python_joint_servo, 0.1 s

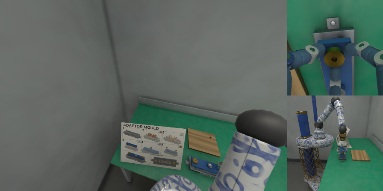R joints -2 38 -35 121 40 33 142, 405 -179 77, 0 0 -100, -91 41 0, 34, tips 0 -25 146, 22 12 146, -22 13 147. Torso joints 576. Base. Camera 15 192 811, 68 37 -63, 48 -88 0
arm.servo_j([-0.031, 0.658, -0.611, 2.114, 0.706, 0.579, 2.470])
arm.gripper.move(0.034)
arm.move_thumb(0.000, -0.025, 0.146)
arm.move_index(0.022, 0.012, 0.146)
arm.move_middle(-0.022, 0.013, 0.147)
torso.move(0.576)
base.move(0.000, 0.000, 0.000)

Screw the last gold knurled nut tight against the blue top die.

arm.servo_j([0.067, 0.624, -0.491, 2.111, 0.575, 0.540, 2.049])
arm.move_index(0.021, 0.012, 0.147)
arm.move_middle(-0.022, 0.012, 0.147)
